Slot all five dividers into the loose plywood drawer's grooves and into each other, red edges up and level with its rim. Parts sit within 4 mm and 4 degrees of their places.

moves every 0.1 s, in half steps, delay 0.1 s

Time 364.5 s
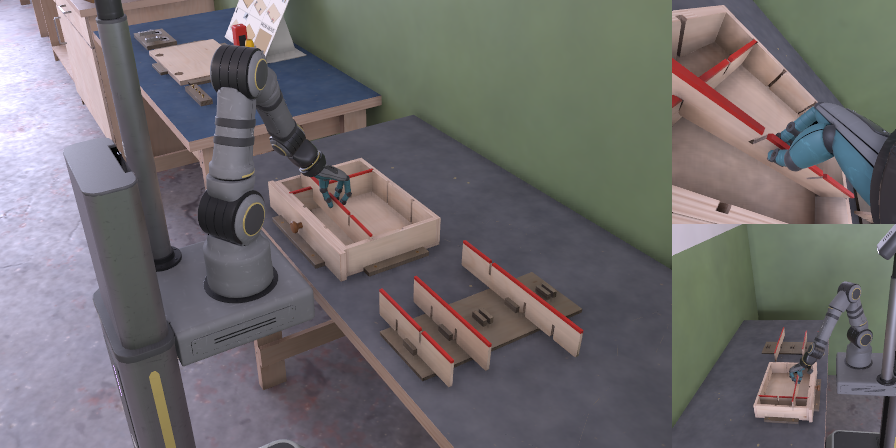C532 R494712619500600498596501528002t513528605i520540605m505545605e455607559

R502522501
R502514501t504510497i498496498m500499499
R503508499t501503499i499499500m500499500
Rt500499500i500501500m500501500
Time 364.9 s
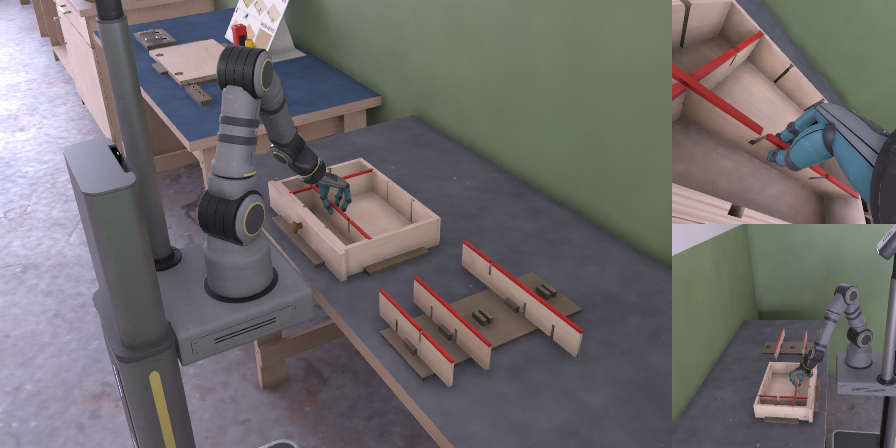C532 R494717619500600498596500528002t513528605i520540605m506545604e457609563

Rt500499500i501502501m500502500
R501500498t500499500m500503500
Rt501498500i500504501m500503500
Rt501495500i500508501m500506501
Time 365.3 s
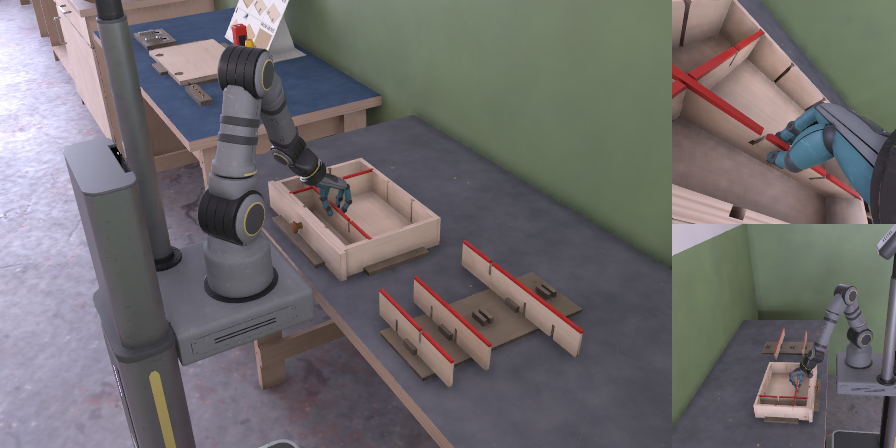C532 R494717619500600498596501528006t512526605i520541605m506546604e457609563

Rt500493499i500514500m500509500
Rt500496500i500511500
Rt499500500i500510499m500505500
Rt500502500
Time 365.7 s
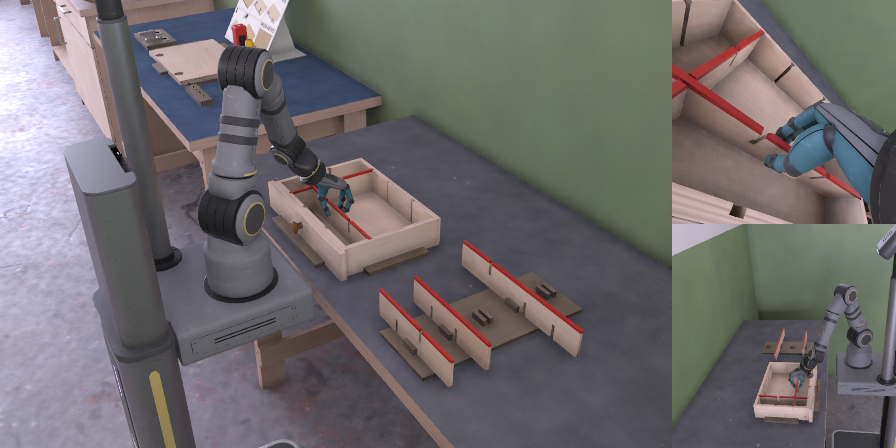C532 R494717619500600498596500528021t513520604i520552606m506555605e457609563

hold
hold
Rt500501500
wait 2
R503486499
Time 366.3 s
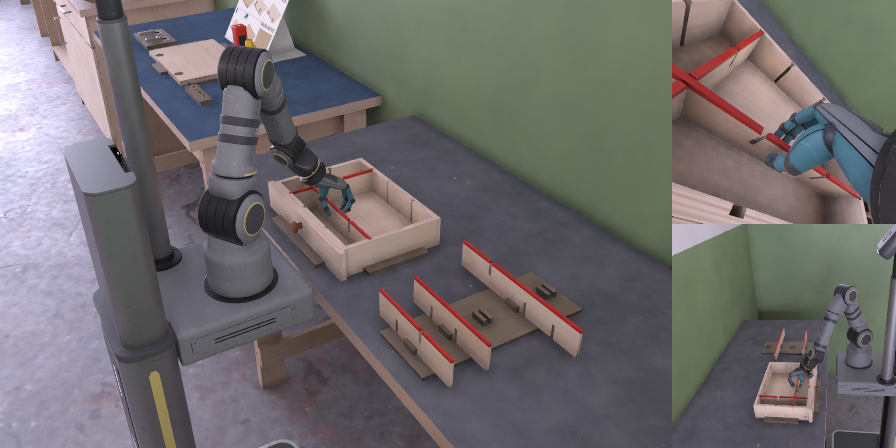C532 R494717619500600498596500528021t513522604i520556606m506556605e457609563

R503470499
R505448498
R509432495
R525424489
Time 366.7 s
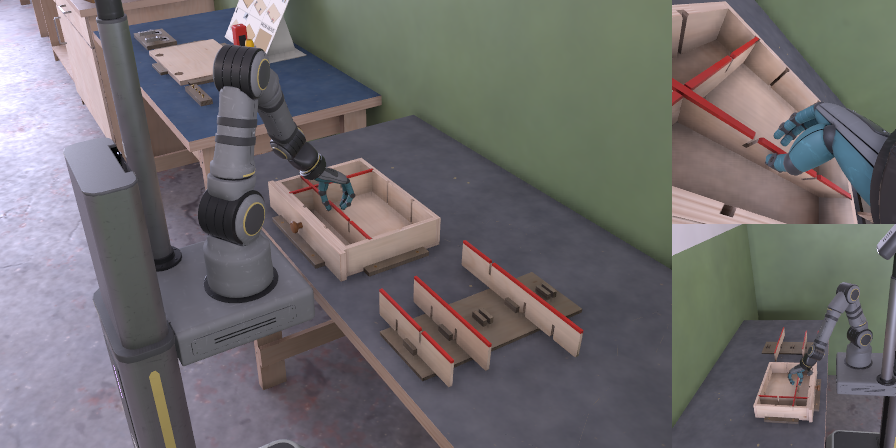C532 R494712619500600498596500528021t513523604i520556606m506556605e456608560

R541426482499498502500
R572444467
R596466454500496500500
R621484437500496500500
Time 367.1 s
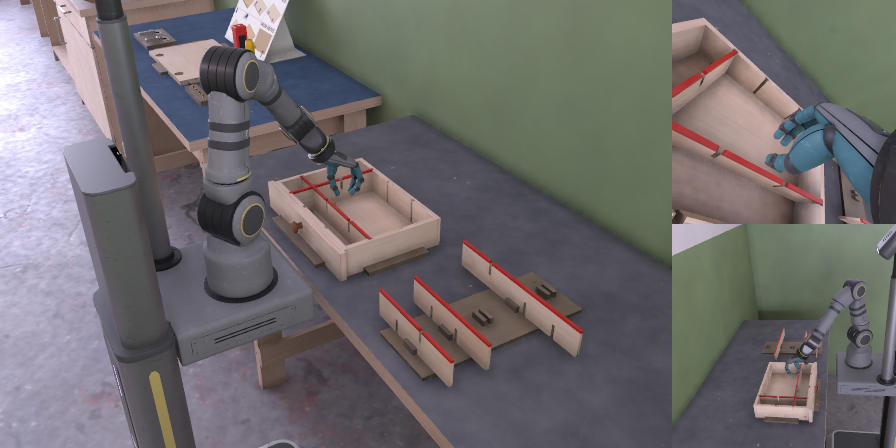C532 R501701616500600497596501529021t513523604i520556606m506556605e452605551

R637494422500494500500
R643496405500494500500
R640498392501492498500
R628498380501492498500
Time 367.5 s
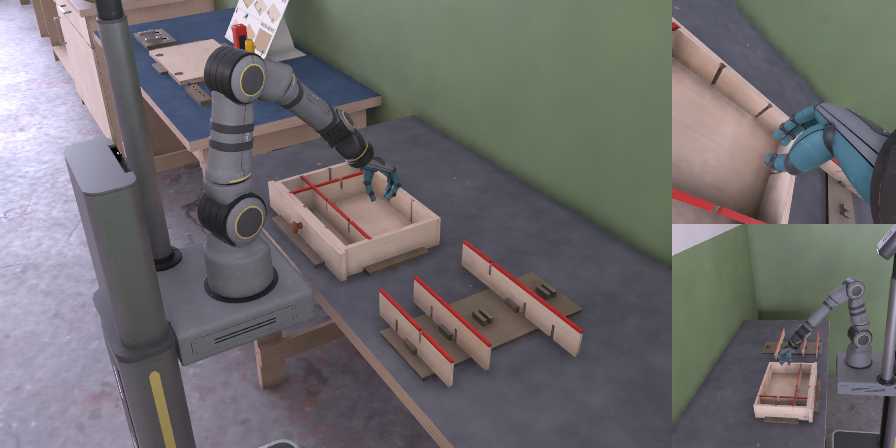C532 R526700601499600498595502532021t513523604i520556606m506556605e456605549

R616498373501492498500
R597498364501492498500
R579498360501492498500
R560498349501490498500
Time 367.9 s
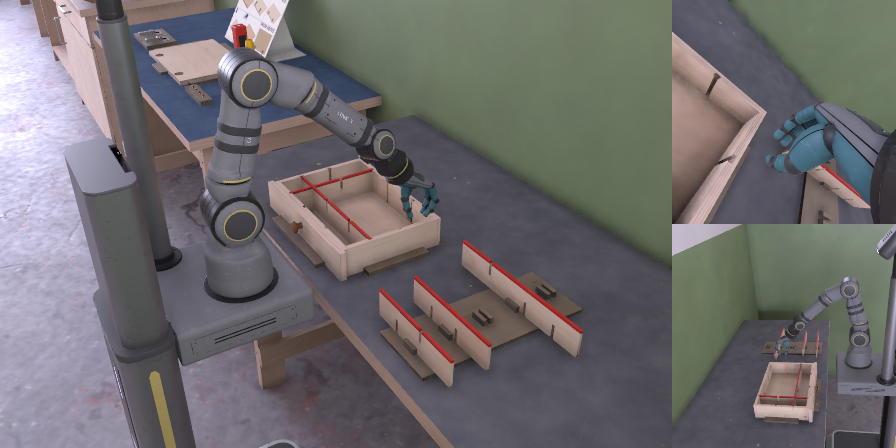C532 R542700580499600498593501536021t513523604i520556606m506556605e461606546

R541496338501490498500
R519498328501490498500
R499498326501492498500
R479498325500492500500
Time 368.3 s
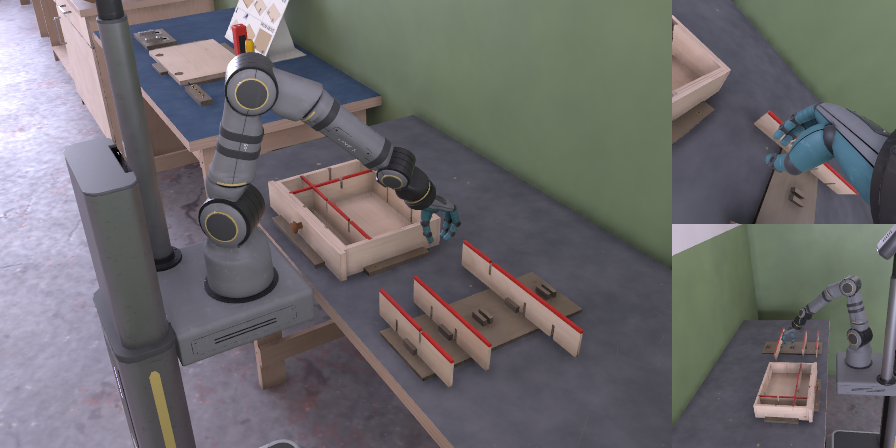C532 R547700554500600499591501541021t513523604i520556606m506556605e462606538

R462498329500492500500
R448502335500492500500
R437508344500492500500
R437516363500494500500e493502464
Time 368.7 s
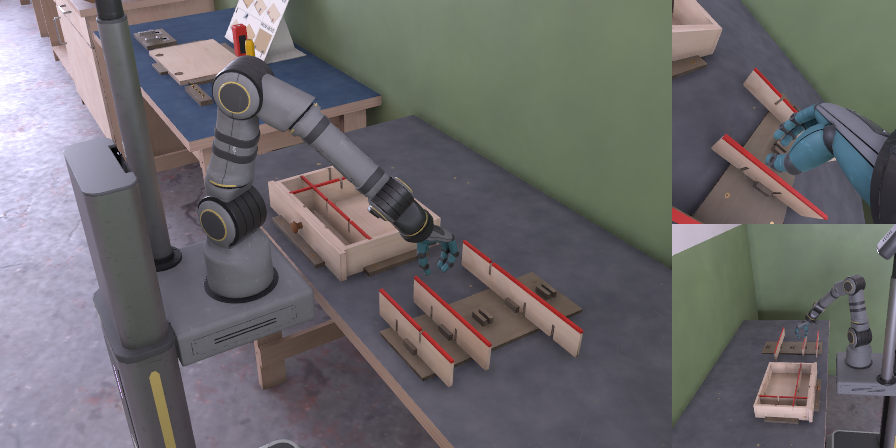C532 R540700527500600500589500545021t513523604i520556606m506556605e459606534

R442526386
R455528416499496502500
R467524443
R480516467
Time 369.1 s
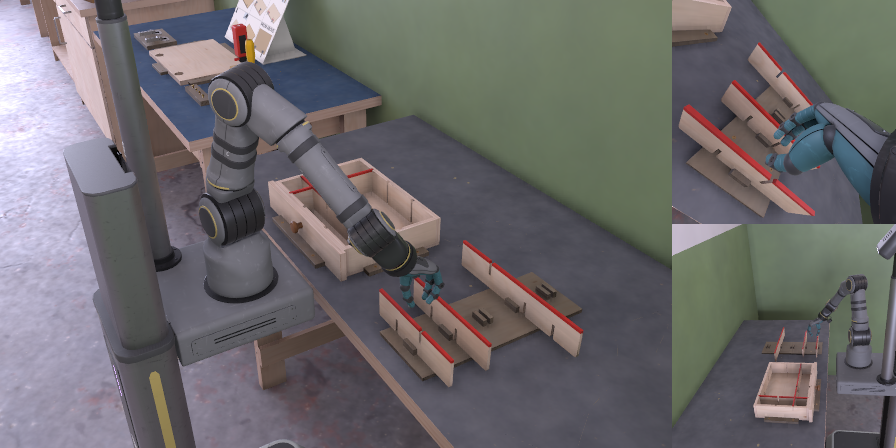C532 R532703511500600500588500547021t513523604i520556606m506556605e459606529

hold
R498504495500500500500
hold
hold
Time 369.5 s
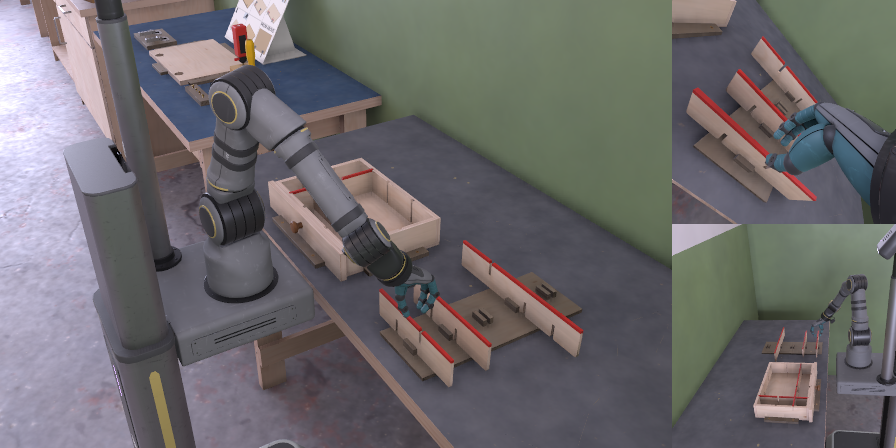C532 R530705508500600500588500547021t513523604i520556606m506556605e460607527

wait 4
R501500503
hold
hold
hold
R500502500
R501514498
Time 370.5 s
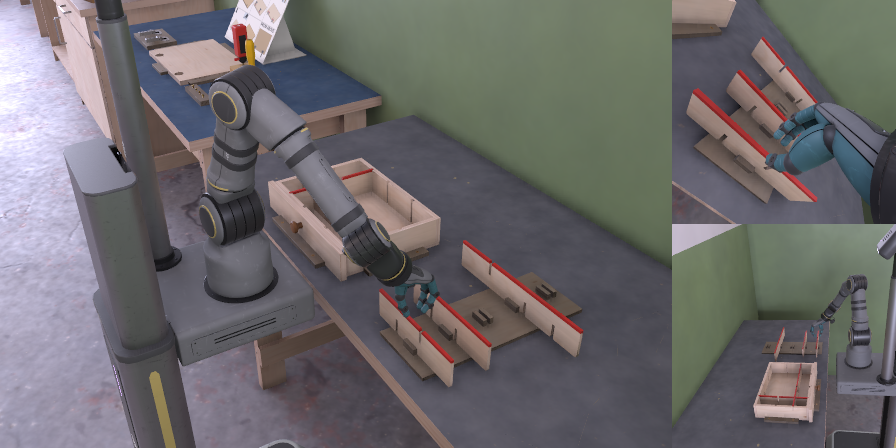C532 R530705509500600500588500547021t513523604i520556606m506556605e460607527

R501530498t500503500i500496499m500498500
R503550499t500505500i500493499m500496500
R502560501i500494500m500496500
R502554501t500505500i500496500m500496500
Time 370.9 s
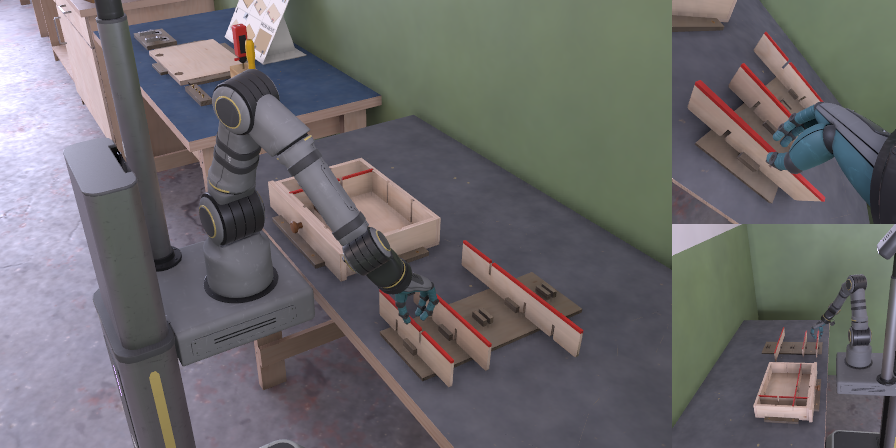C532 R530710508500600500588500547015t513526605i520552605m506554605e462608524

R502540501t500504500i500496500m500496500
R502522501t500504500i500495500m500496500
Rt500504500i500495500m500495500
R500504500t500505500i500495500m500495500
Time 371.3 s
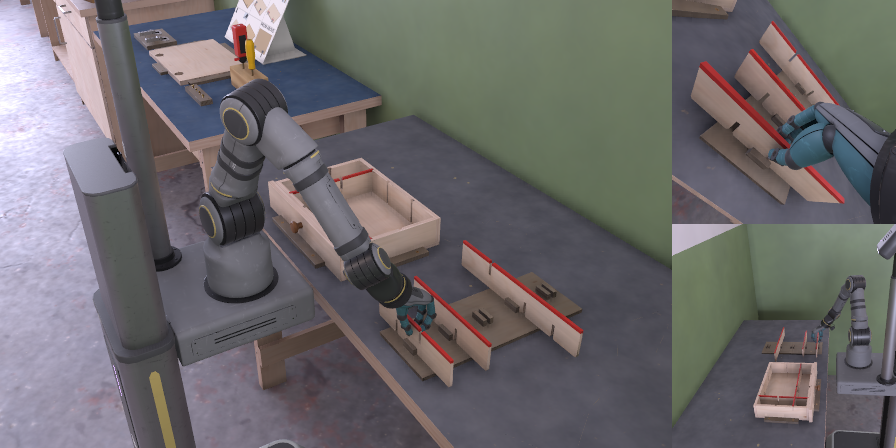C532 R531717508500600500588500547005t513530605i520547606m506548605e465610519

Rt499500500i500499500m500495500
Rt500502499i500499499m500499500
Rt500506498i499496499m500499499
R502500501t501511496i499494498m499498498
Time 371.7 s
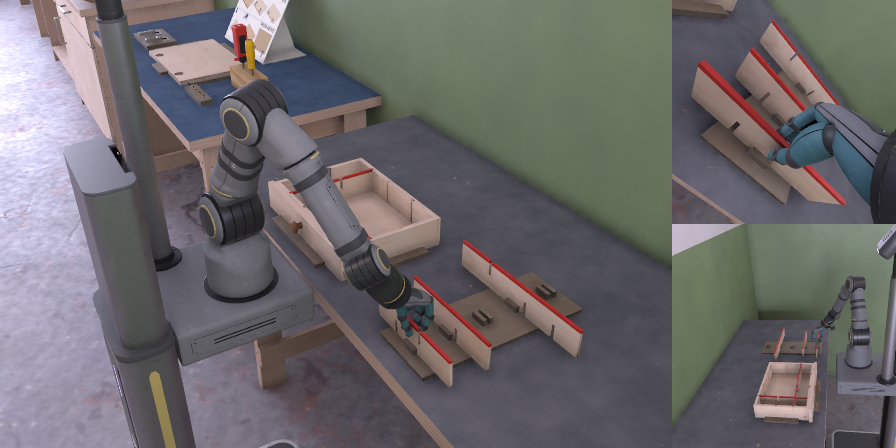C532 R530717508500600500588500547003t513530605i521546606m506546605e465611519

Rt501513496i498493498m499496498
R502494501
R502482501m500495498
R500460500i498493497
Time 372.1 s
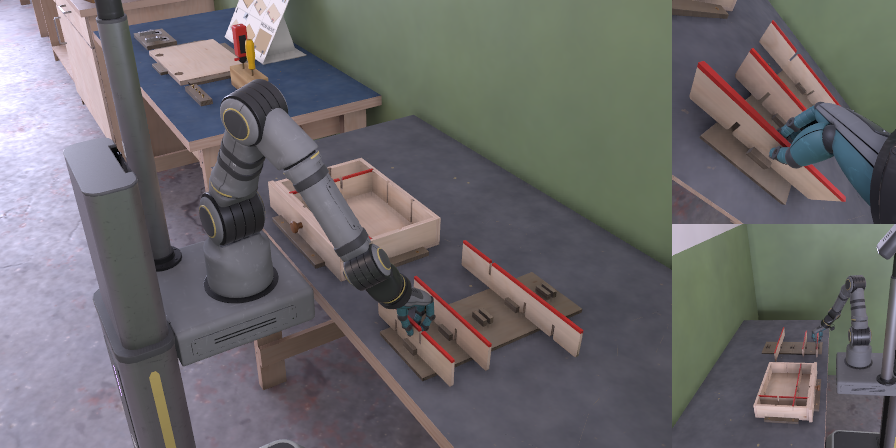C532 R531716508500600500588500547002t512532604i520546606m505546605e465610520

R500436500
R502418505
R505408509500498500500
R511410525500492500500
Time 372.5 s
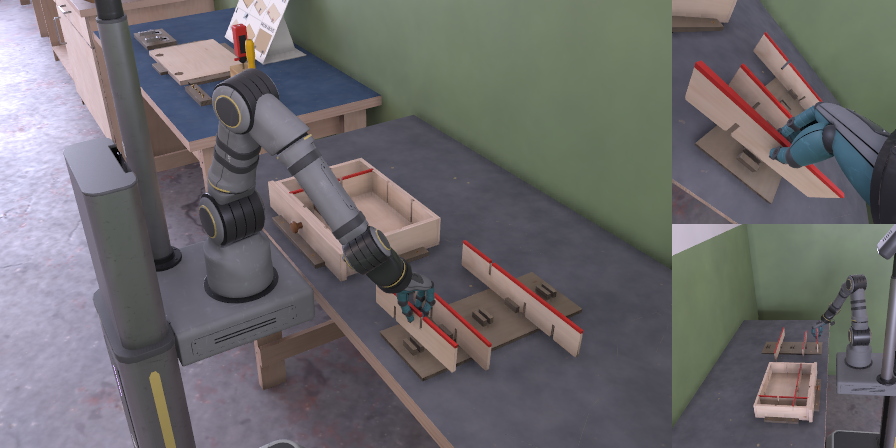C532 R531705509500600500588500547002t512532605i520545606m506546605e460607527

R519420546500484500500
R528440579500474500500
R533464610500462500500
R535484635502454501500
